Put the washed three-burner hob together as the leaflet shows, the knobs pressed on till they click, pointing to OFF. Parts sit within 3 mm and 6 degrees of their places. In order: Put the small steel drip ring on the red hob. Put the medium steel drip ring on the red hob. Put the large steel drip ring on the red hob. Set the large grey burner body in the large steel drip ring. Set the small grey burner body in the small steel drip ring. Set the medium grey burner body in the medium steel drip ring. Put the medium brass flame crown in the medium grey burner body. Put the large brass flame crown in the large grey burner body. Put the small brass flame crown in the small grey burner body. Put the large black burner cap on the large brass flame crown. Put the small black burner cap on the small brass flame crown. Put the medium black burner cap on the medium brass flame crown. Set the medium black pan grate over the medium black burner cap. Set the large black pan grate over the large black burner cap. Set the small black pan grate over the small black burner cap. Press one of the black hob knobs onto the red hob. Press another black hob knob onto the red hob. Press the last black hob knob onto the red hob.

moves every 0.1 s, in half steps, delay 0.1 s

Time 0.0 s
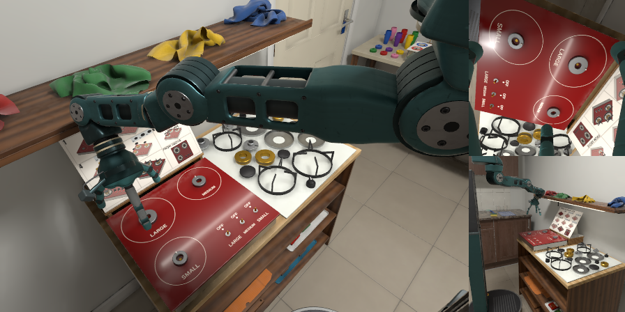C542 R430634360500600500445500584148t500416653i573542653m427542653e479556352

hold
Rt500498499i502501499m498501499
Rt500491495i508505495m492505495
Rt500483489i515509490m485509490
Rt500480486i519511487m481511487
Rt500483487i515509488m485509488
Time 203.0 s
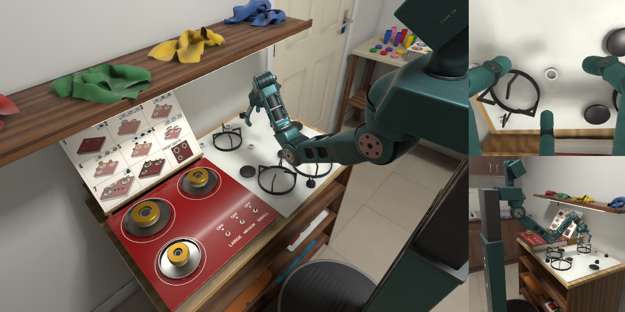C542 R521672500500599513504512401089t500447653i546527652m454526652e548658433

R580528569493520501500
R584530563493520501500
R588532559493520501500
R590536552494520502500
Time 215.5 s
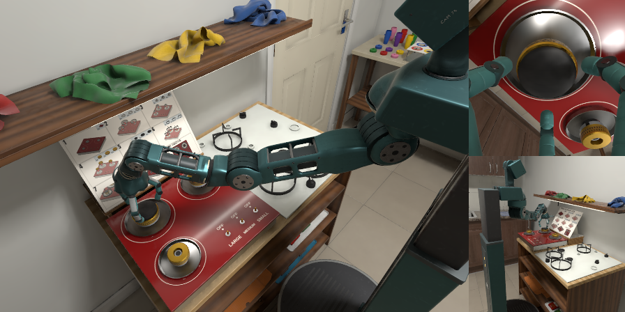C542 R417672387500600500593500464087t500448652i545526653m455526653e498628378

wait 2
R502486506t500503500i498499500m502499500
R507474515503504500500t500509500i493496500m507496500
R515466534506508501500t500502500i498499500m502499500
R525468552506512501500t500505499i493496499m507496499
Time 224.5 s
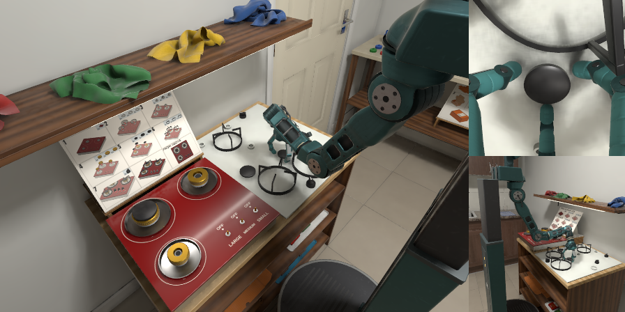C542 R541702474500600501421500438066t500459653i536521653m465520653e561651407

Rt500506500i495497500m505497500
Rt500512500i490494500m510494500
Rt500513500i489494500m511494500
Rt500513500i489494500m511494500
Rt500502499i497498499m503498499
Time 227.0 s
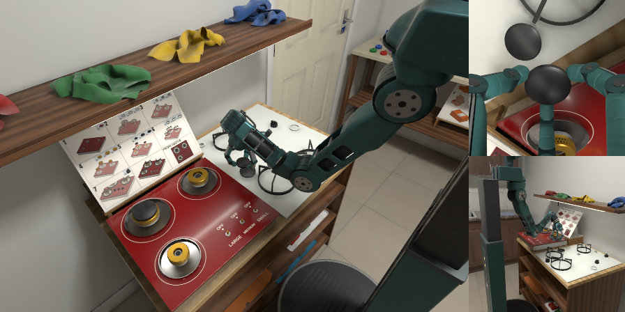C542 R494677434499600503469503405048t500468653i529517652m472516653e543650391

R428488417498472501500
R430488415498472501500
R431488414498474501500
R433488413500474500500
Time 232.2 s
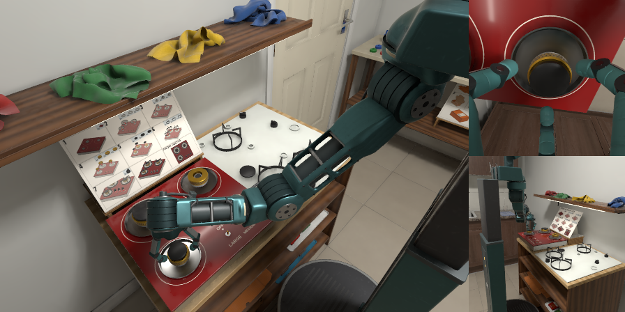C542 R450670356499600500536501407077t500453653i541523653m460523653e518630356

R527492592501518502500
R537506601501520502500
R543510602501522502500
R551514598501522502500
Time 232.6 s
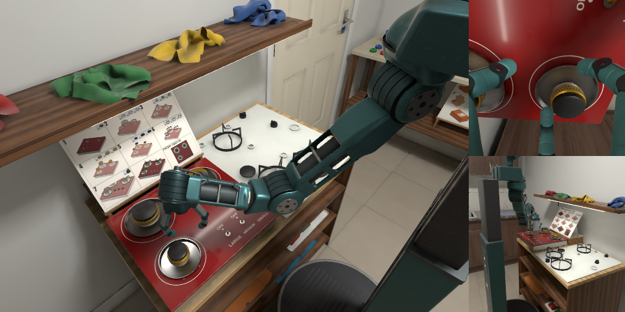C542 R457671376497600501522502402077t500453653i541524653m460523653e523637366

R555514595501522502500
R557516593501522502500
R558514592501522502500
R558514592502524499500
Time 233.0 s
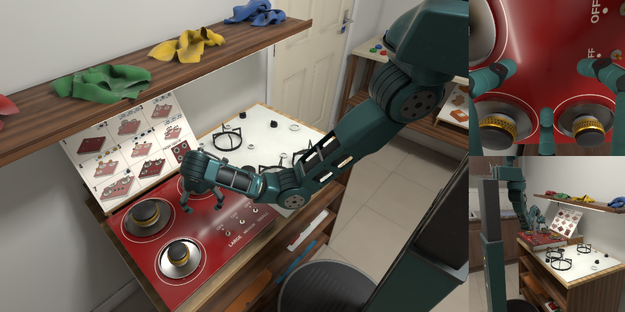C542 R469674396496600502506502400077t500453653i541524653m460523653e531645375

R558514592502526499500
R557514591500526500500
R557514591500528500500
R554514593500528497500
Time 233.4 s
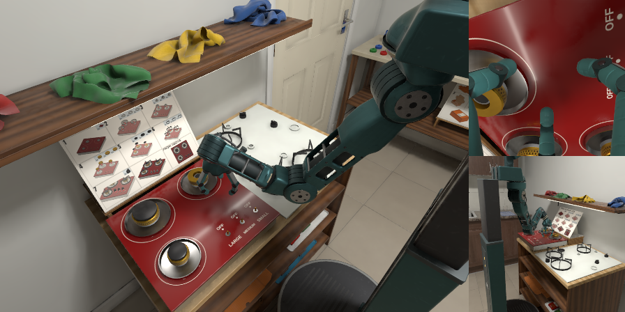C542 R480676412496600502490502401077t500453653i541524653m460523653e538648383

R551516596500530497500
R548518598499530498500
R545518598499532498500
R546522597499532498500
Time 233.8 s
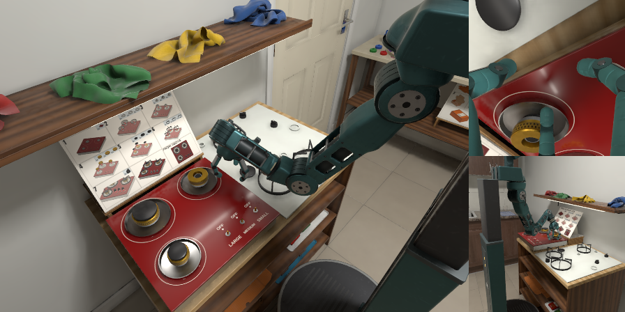C542 R490680432498600501468501405077t500453653i541524653m460523653e541649391

R548526590499530498500
R547532575499526498500
R540534561499520498500
R530536540500514500500
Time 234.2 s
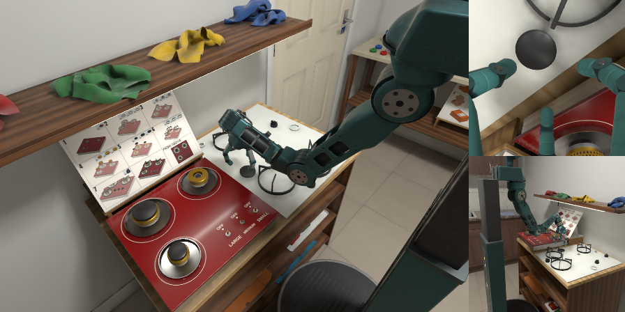C542 R499686448499600500451500413077t500453653i541524653m460523653e544648399

R518534522502508499500
R508524506
hold
R500500500
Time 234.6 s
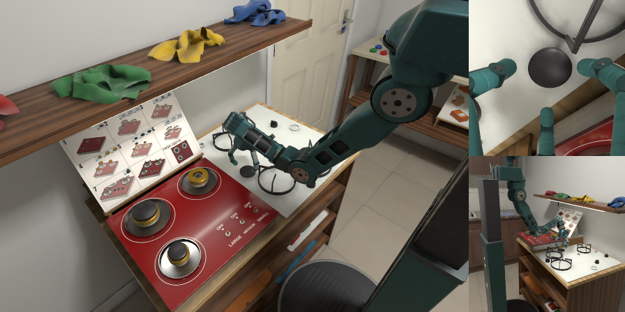C542 R502691451500600500448500415077t500453653i541524653m460523653e545649399

hold
R500502500
R499520496
R498538491498502501500
R496544493
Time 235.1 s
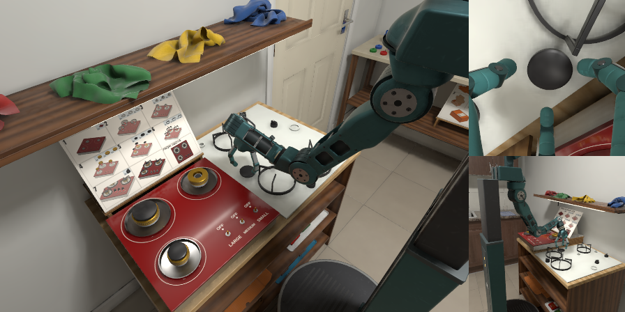C542 R502695451500600500447500415077t500453653i541524653m460523653e546649399

R497540497
R500530500
R501520502
R500510500
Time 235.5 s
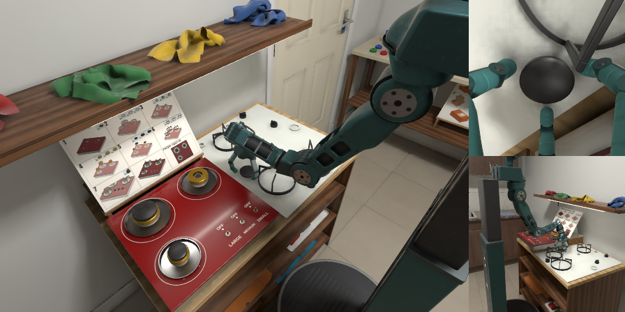C542 R501702450500600500447499415077t500453653i541524653m460523653e546649398

R500506500
hold
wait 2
Rt500506500i495497500m505497500
Rt500511500i490494500m510494500
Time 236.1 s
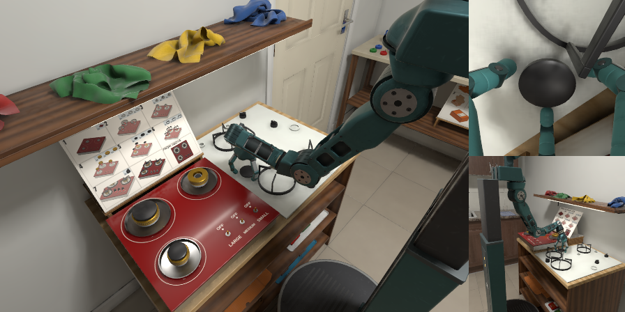C542 R501702450499600500447500415076t500454653i540523653m460523653e547650398

Rt500512500i490494500m511494500
Rt500513500i489494500m511494500
Rt500502499i497498499m503498499
Rt500505498i492495497m508496497
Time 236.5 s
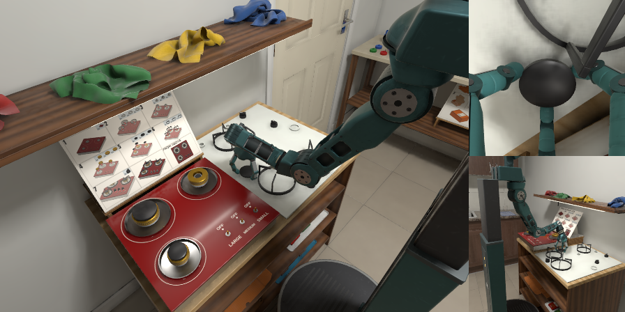C542 R501702450499600500447499415062t500461653i535520653m466519654e547649398

Rt500509496i487492495m513493495
Rt500511496i486492495m514492495
R500492500t500511497i487492496
R501478502m513493496
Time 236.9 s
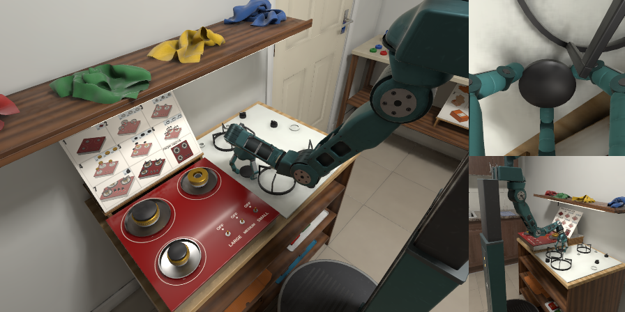C542 R501702450499600500447499415060t500462652i534520652m467519653e547650398

R499460498501498502500
R494446489498492501500
R490442475497482500500
R487444459497472500500
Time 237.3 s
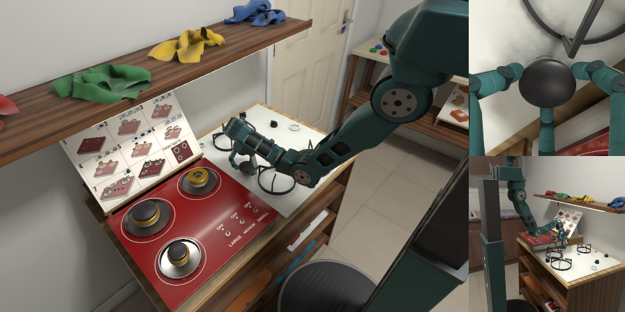C542 R500691447499600499455499411060t500462652i534520652m467519653e546649398

R486454449496466501500
R487462446496464501500
R485470450497464500500
R480472457497464500500
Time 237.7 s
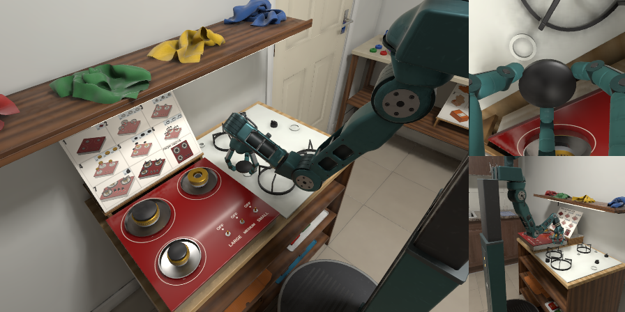C542 R497684438499600497476497403060t500462652i534520652m467519653e547651393

R471472465498464501500
R463472471500464500500
R452472477500464500500
R442472483500464500500
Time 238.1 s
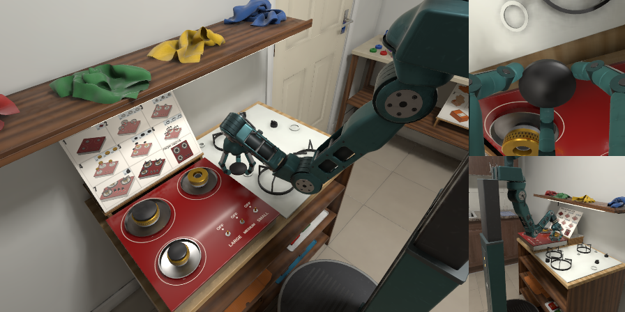C542 R488678431500600496505496400060t500462652i534520652m467519653e544650391

R430472488501464502500
R418468492501466502500
R411466493504466502500
R407468491504464502500
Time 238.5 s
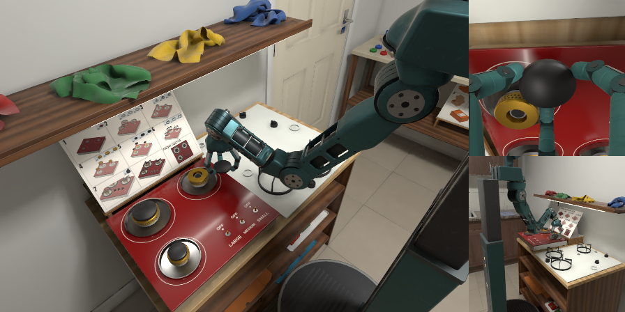C542 R474672429501600498526498404060t500462652i534520652m467519653e533644393

R410478489504466502500
R420490488503470503500
R443508490503478503500
R471526496
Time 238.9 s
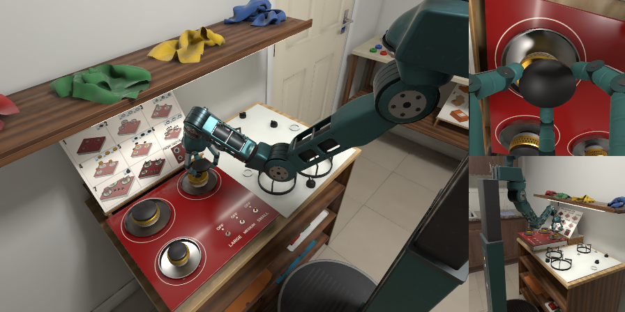C542 R458670427500600500546500411060t500462652i534520652m467519653e524637393

R490528498
R500516500498500501500
hold
hold
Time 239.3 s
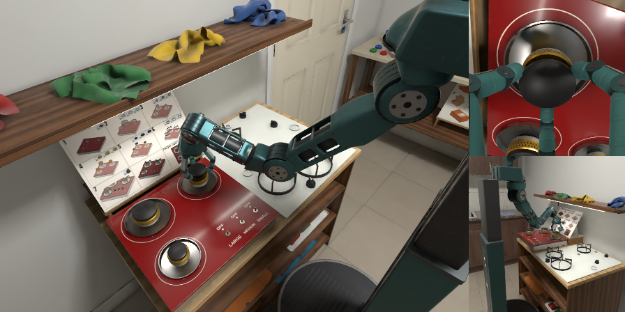C542 R456674427500600500548500412060t500462652i534520652m467519653e525637392

R501498502501500502500
hold
hold
R500500497
